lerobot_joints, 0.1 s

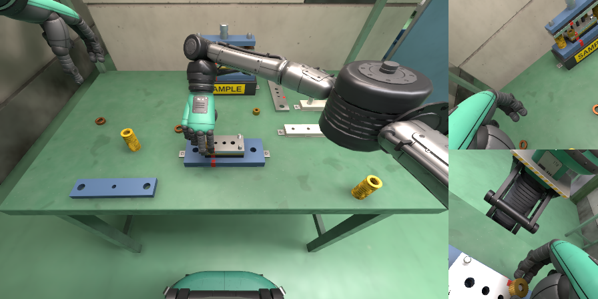R joints 91 -1 -91 51 116 -106 -121, 460 42 74, 0 0 -100, -100 7 0, 21, tips 15 29 124, 24 64 126, 7 66 126, -10 40 66, -21 39 59. L joints 96 71 -67 113 -106 82 -140, 517 287 260, -1 0 -100, -100 0 1, 71, tips 15 -4 124, 24 -89 125, 6 -89 125, -10 -40 66, -21 -39 59. Torso joints 236. Base. Head 0 44. Camera 138 0 460, 62 0 -79, 0 -100 0
{"right_j1.pos": 91.1, "right_j2.pos": -0.6, "right_j3.pos": -90.8, "right_j4.pos": 50.8, "right_j5.pos": 116.2, "right_j6.pos": -105.7, "right_j7.pos": -121.2, "right_grip.pos": 22, "right_thumb_x.pos": 14.8, "right_thumb_y.pos": 28.6, "right_thumb_z.pos": 124.4, "right_index_x.pos": 23.5, "right_index_y.pos": 64.1, "right_index_z.pos": 125.7, "right_middle_x.pos": 6.7, "right_middle_y.pos": 65.6, "right_middle_z.pos": 125.8, "right_ring_x.pos": -10.0, "right_ring_y.pos": 40.4, "right_ring_z.pos": 65.7, "right_little_x.pos": -21.1, "right_little_y.pos": 39.3, "right_little_z.pos": 59.3, "left_j1.pos": 95.9, "left_j2.pos": 70.9, "left_j3.pos": -66.9, "left_j4.pos": 112.6, "left_j5.pos": -106.3, "left_j6.pos": 82.5, "left_j7.pos": -139.8, "left_grip.pos": 73, "left_thumb_x.pos": 15.2, "left_thumb_y.pos": -3.7, "left_thumb_z.pos": 124.3, "left_index_x.pos": 23.6, "left_index_y.pos": -89.2, "left_index_z.pos": 125.3, "left_middle_x.pos": 5.9, "left_middle_y.pos": -89.3, "left_middle_z.pos": 125.4, "left_ring_x.pos": -10.2, "left_ring_y.pos": -40.5, "left_ring_z.pos": 66.0, "left_little_x.pos": -21.1, "left_little_y.pos": -39.3, "left_little_z.pos": 59.2, "t1.pos": 235.7, "forward.pos": 0.0, "left.pos": 0.0, "turn_left.pos": 0.0, "pan.pos": 0.1, "tilt.pos": 44.2}

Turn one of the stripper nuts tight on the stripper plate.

{"right_j1.pos": 89.7, "right_j2.pos": 7.8, "right_j3.pos": -88.3, "right_j4.pos": 60.8, "right_j5.pos": 118.1, "right_j6.pos": -94.9, "right_j7.pos": -102.7, "right_grip.pos": 7, "right_thumb_x.pos": 15.3, "right_thumb_y.pos": 31.6, "right_thumb_z.pos": 123.4, "right_index_x.pos": 23.4, "right_index_y.pos": 60.9, "right_index_z.pos": 125.5, "right_middle_x.pos": 6.2, "right_middle_y.pos": 63.0, "right_middle_z.pos": 124.7, "right_ring_x.pos": -10.1, "right_ring_y.pos": 40.2, "right_ring_z.pos": 65.6, "right_little_x.pos": -20.7, "right_little_y.pos": 39.0, "right_little_z.pos": 58.9, "left_j1.pos": 95.9, "left_j2.pos": 70.8, "left_j3.pos": -67.0, "left_j4.pos": 112.5, "left_j5.pos": -106.4, "left_j6.pos": 82.6, "left_j7.pos": -139.8, "left_grip.pos": 73, "left_thumb_x.pos": 15.2, "left_thumb_y.pos": -4.0, "left_thumb_z.pos": 124.3, "left_index_x.pos": 23.6, "left_index_y.pos": -89.4, "left_index_z.pos": 125.2, "left_middle_x.pos": 5.9, "left_middle_y.pos": -89.5, "left_middle_z.pos": 125.4, "left_ring_x.pos": -10.2, "left_ring_y.pos": -40.5, "left_ring_z.pos": 66.0, "left_little_x.pos": -21.5, "left_little_y.pos": -39.3, "left_little_z.pos": 58.6, "t1.pos": 235.8, "forward.pos": 0.2, "left.pos": 0.0, "turn_left.pos": 0.0, "pan.pos": 0.1, "tilt.pos": 44.2}
